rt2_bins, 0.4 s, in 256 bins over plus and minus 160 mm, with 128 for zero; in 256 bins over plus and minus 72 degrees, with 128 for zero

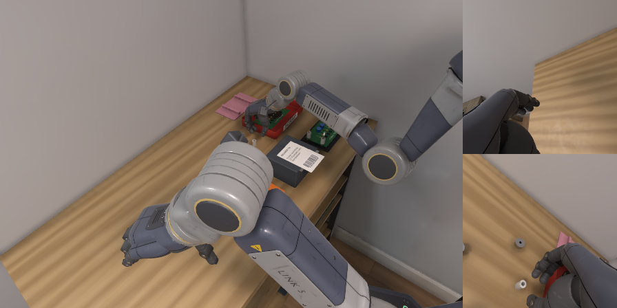R 546 -387 60, -1 0 -100, 91 -42 -1, 23, tips 15 27 125, 24 66 125, 6 66 126, -10 40 66, -22 39 60. L 554 154 276, 0 0 -100, -100 0 0, 96, tips 15 12 123, 21 -106 124, 4 -106 125, -13 -107 122, -28 -104 102. Base. Camera 377 324 697, 25 -66 -71, -96 -27 -9

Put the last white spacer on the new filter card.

0 135 133 124 127 127 128 192 128 128 128 128 128 128 128 128 128 128 128 128 128 128 128 128 128 128 128 128 128 0 128 128 128 128 128 128 128 128 128 128 128 128 128 128 128 128 128 128
